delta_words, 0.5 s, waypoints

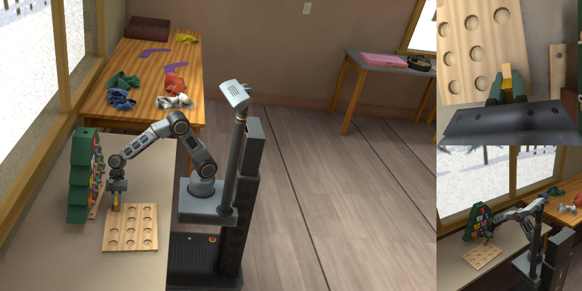R -325 1201 1402, 9 82 -56, -99 0 -16, 14. Base. Camera 1261, 7 51 86, 99 -13 0

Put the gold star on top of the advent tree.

R up 122 close 14 B500500500
